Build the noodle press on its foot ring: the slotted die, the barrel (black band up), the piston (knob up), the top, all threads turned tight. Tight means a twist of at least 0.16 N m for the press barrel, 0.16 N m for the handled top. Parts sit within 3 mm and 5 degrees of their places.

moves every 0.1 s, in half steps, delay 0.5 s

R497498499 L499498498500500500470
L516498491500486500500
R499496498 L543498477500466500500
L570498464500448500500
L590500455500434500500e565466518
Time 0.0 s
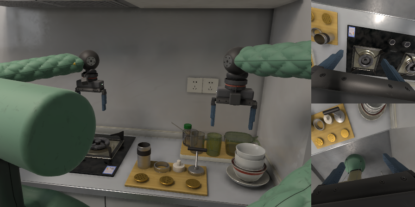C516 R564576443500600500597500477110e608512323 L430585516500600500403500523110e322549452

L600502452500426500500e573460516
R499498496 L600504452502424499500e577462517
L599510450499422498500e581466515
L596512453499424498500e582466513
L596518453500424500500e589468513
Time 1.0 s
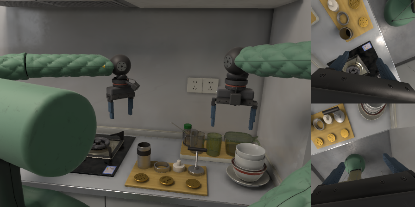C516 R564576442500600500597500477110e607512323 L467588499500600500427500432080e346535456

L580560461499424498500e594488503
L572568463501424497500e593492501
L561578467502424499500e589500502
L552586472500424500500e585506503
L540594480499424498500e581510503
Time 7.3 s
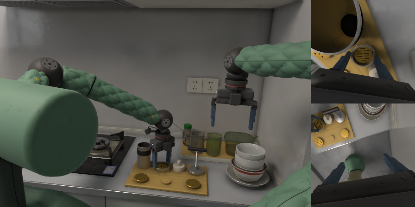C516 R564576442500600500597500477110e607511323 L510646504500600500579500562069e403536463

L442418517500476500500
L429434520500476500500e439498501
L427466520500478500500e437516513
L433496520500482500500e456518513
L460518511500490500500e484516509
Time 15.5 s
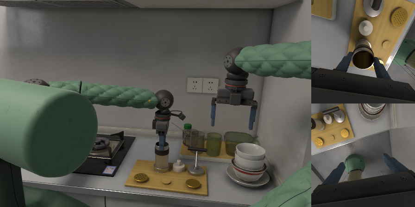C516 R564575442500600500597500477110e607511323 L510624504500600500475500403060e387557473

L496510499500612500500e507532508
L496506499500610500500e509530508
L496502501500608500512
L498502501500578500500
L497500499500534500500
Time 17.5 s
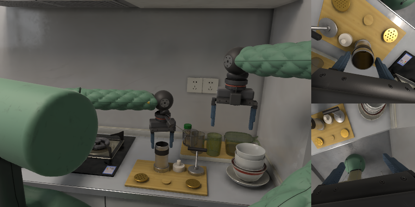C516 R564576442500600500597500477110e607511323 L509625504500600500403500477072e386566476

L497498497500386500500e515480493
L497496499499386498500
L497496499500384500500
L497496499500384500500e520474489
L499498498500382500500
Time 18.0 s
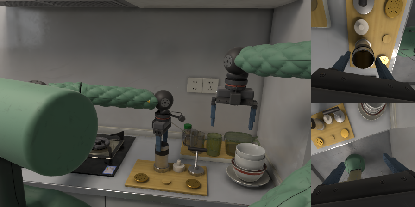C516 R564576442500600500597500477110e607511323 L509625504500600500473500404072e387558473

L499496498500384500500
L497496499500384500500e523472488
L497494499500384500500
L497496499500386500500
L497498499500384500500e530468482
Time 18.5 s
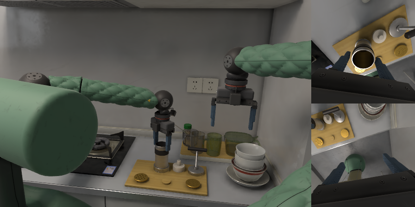C516 R564576442500600500597500477110e607511323 L509625504500600500571500430072e388550470

L497496499500386500500
L497496497500384500500
L497496497500384500460
L497496499500418500460
L497496499500466500460
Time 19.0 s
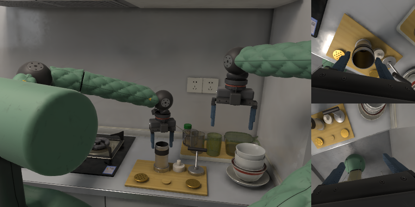C516 R564576442500600500597500477110e607511323 L509625504500600500596500529072e391540466

L497498499500494500490
L497498499500504500490
L497502499500540500490
L497506499502588499500
L497508499502614499500e492556532
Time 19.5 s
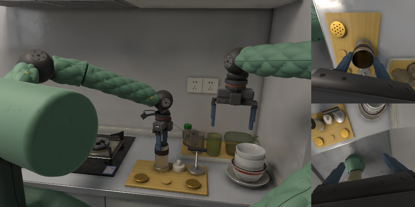C516 R564576442500600500597500477110e607511323 L509625504500600500538500593060e397529459

L497510499499620498500e492558532
L497512499499618498500
L497512499499616498500
L497512499500616500500
L497512499500618500500
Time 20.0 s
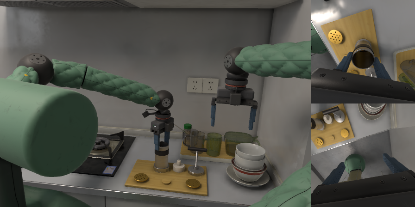C516 R564576442500600500597500477110e607511323 L509625504500600500571500570060e395533462

L497512499499618498500e497554522
L497512499499616498500e500548519
L497510499500618500500
L497510499500618500500
L497510499500616500500
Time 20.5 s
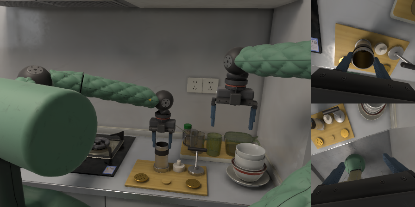C516 R564576442500600500597500477110e607511323 L509625504500600500596500471060e391544468

L497510497500618500500e503546516
L497510497500618500500e504540513
L497510499500618500500e504544513
L497510499499616498500e503546514
L497510497499616498500e504544513
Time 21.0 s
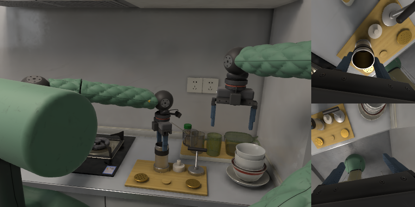C516 R564576442500600500597500477110e607511323 L509625504500600500522500402060e388554472

L497510497500614500500e508540512
L497510497500612500500e510540511
L497510497500612500500e508538510
L497508497500612500500e509536509
L497502497498612501500e509532508
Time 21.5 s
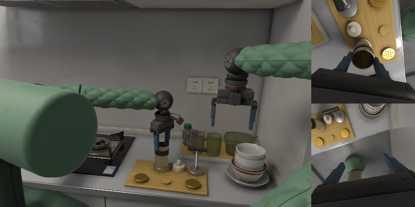C516 R564576442500600500597500477110e607512323 L509625504500600500425500434060e386562474

L497500497498588501512
L497500497500544500500
L497500497500514500500
hold
hold
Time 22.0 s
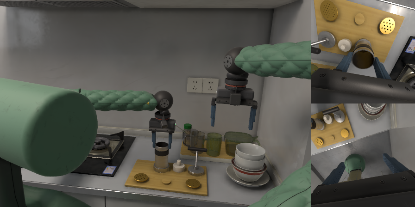C516 R564576442500600500597500477110e607511323 L509625504500600500404500529060e385568476

L497496499
hold
hold
L497496499500454500500
L497496499500410500500
L499496498500390500500e513484496
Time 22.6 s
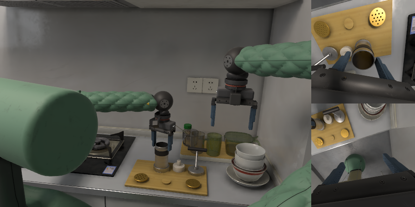C516 R564576442500600500597500477110e607511323 L509626504500600500417500556072e385570477

L499498498500390500500
L497496499500390500500
L497496499500392500500e511484496
L497496499502390499500
L497496499500388500500
L497496499500384500500e515482493
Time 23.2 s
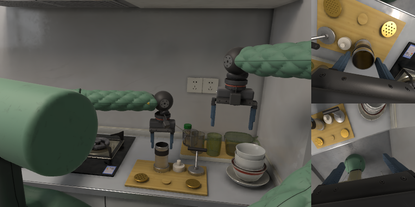C516 R564576442500600500597500477110e607511323 L509626504500600500400500497072e386567476

L497496499500384500500
L497496497500384500500
L497496499500386500500e516476492
L497498499500384500500
L499496498502384499500
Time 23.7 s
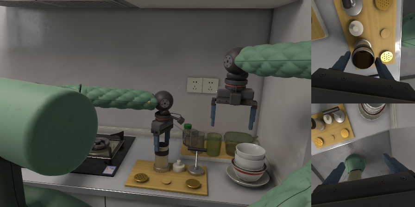C516 R564576442500600500597500477110e607511323 L509625504500600500451500413072e386561474

L497498497500382500500e522474489
L497494499500382500500
L497494499500382500500
L497496499500384500500
L497498499500384500500e528468484
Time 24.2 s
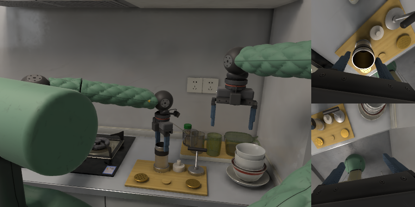C516 R564576442500600500597500477110e607511323 L509625504500600500552500415072e388552471

L497496499500384500500
L499494498500384500500
L497496499500384500500
L497496499500384500460
L497496499500416500460
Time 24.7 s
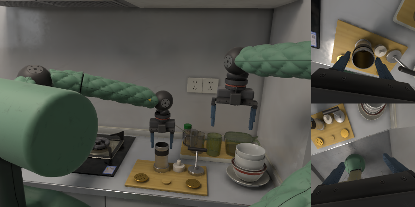C516 R564576442500600500597500477110e607511323 L509625504500600500600500505072e390543467

L497496499500464500460
L497498499500492500490
L496498499500502500490
L495500497500536500490
L497506499500584500500e498544526
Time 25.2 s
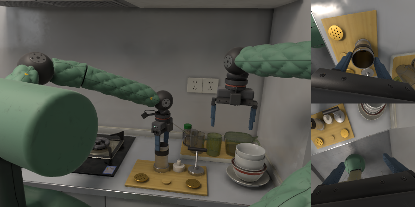C516 R564576442500600500597500477110e607511323 L509625505500600500545500589059e396531461

L497508499500612500500
L497510499500618500500
L497512499500616500500
L499512498500616500500
L499512498500616500500e498556526
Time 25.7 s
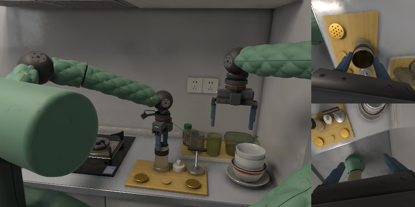C516 R564576442500600500597500477110e607511323 L509625504500600500553500585059e396531460

L499512498500618500500e497554524
L499512498500620500500e499556523
L497512499498618501500e499554522
L497512499498618501500e501554521
L497512499499616498500e498552520
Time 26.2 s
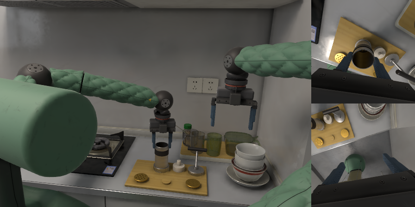C516 R564576442500600500597500477110e607511323 L509625504500600500600500495059e391542467

L497512499499616498500e499550517
L497512499500618500500e501550516
L497512499500618500500e503548516
L497512499500620500500e505546515
L497512499500618500500e506542513
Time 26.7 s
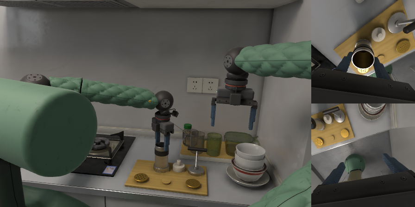C516 R564576442500600500597500477110e607511323 L509625505500600500544500410059e388552471

L497512499500614500500e506544513
L497512499500614500500e508542512
L497512499498612501500e508540510
L497512499498614501500e505538509
L497508499500614500500e509536509
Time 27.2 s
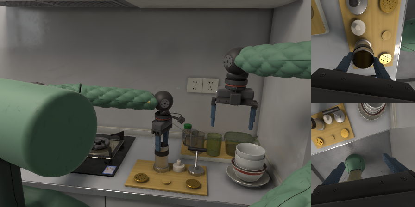C516 R564576442500600500597500477110e607511323 L509626504500600500443500418059e386560474

L497504499500610500500e507534508
L497500499500592500513
L497500499500548500500
hold
hold
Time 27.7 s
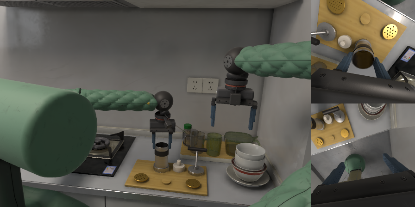C516 R564576442500600500597500477110e607512323 L509626504500600500400500507059e386567476

L499496496500502500500
hold
hold
hold
L497496499500454500500
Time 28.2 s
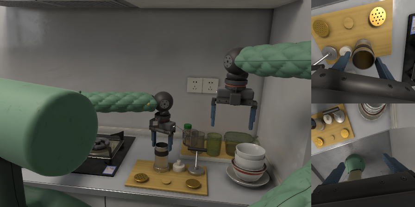C516 R564576443500600500597500477110e607511323 L509626505500600500417500555072e385571477

L497496499500408500500e509488497
L497496499500392500500
L496496499500392500500
L496498499500388500500e511486496
L496496499502388499500
L497494499502390499500
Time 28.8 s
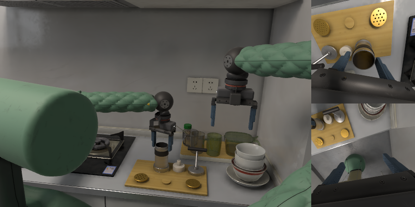C516 R564576442500600500597500477110e607511323 L509626504500600500411500545072e386570477

L497496497500386500500e513484496
L497496499499386498500
L497496499500384500500e515478493
L497498499500384500500
L499496498502382499500
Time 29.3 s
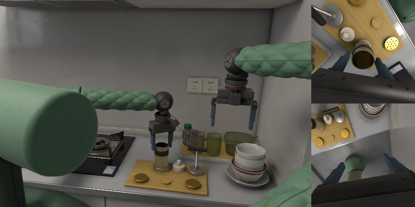C516 R564576442500600500597500477110e607511323 L509626505500600500414500449072e386564475

L497496499500382500500e518476492
L497494499500386500500
L497496499500384500500
L499498496500386500500e522474489
L497496499500384500500
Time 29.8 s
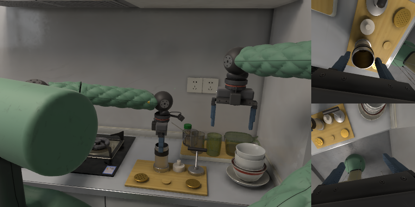C516 R564576442500600500597500477110e607511323 L509626505500600500502500400072e387556473

L497494499500384500500
L497496499500384500500e527470485
L497496499500384500500
L499496498500386500500
L497496499500384500500
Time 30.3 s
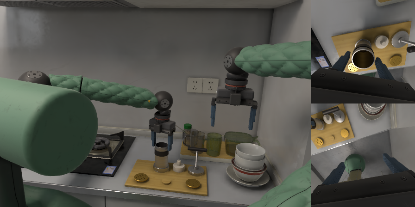C516 R564576442500600500597500477110e607511323 L509626504500600500589500453072e389547469

L497496499500384500460e537464477
L497498499500416500460
L497496499500460500460
L497498499500492500490
L497498499500502500490
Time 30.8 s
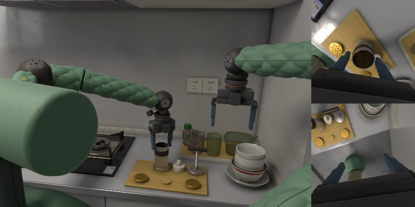C516 R564576442500600500597500477110e607511323 L509626505500600500583500556072e393536464

L497500499500534500490
L497506499500576500500
L497508497500604500500
L497512497500612500500
L497512499500614500500
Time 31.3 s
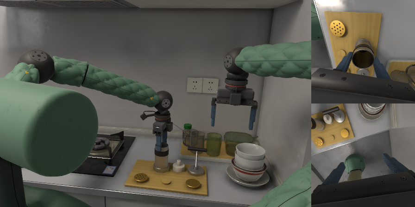C516 R564576442500600500597500477110e607511323 L509626505500600500537500593060e397529460

L497512497500614500500e494558527
L497512497499612498500e496554525
L497512497497614499500e496556525
L497514497498612501500e497556524
L497516497500612500500e499556523
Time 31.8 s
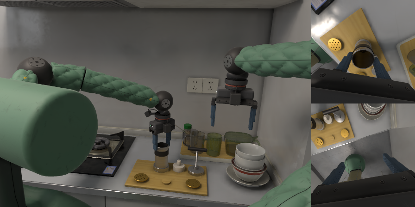C516 R564576442500600500597500477110e607511323 L509626505500600500586500551060e393537464

L497518497500614500500e501556523
L497518497498612501500e503554520
L497520497498614501500e502554518
L497522499498612501500e504552518
L497522499498610501500e503550516
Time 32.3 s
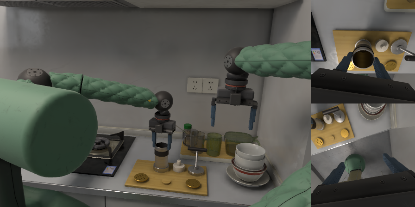C516 R564576442500600500597500477110e607511323 L509626505500600500588500453060e389547469

L497516497500612500500e505546515
L497516497500614500500e504544513
L497516499500614500500e504540511
L497516497500578500500e508536510
L497516499500538500500e509528508
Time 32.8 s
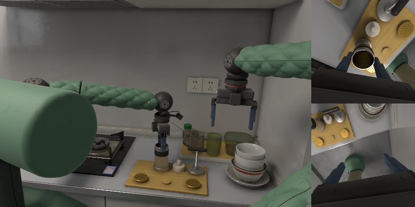C516 R564576442500600500597500477110e607511324 L509627505500600500505500400059e387557473

hold
hold
L497522497500516500500
L495526497500534500500
L495530497500542500500
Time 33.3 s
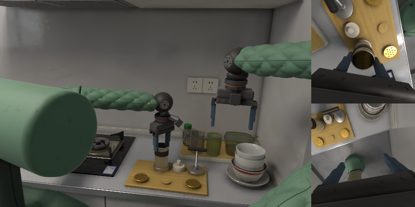C516 R564576442500600500597500477110e607511323 L509627505500600500423500436059e386563475

L495532497500540500500
L497532499500540500500
L497532499500540500500
L497532497500542500500
L495532497500542500500e506526506
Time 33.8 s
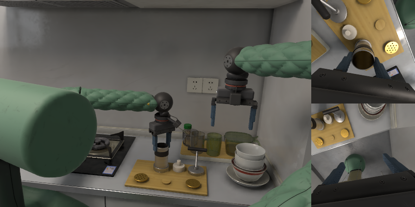C516 R564576442500600500597500477110e607511324 L509627505500600500414500449059e386565475

L495532497500542500500e506524506
L495532497500542500500e506526506
L495532497500542500500
L497532497500540500500
L497532497500532500500
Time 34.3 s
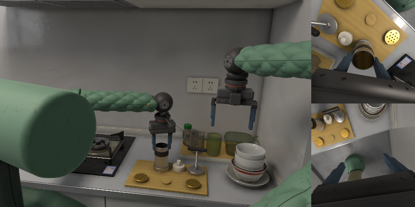C516 R564576442500600500597500477110e607511324 L509627505500600500401500483059e386568476

L497532497500524500500
L497498499500490500500
hold
hold
hold
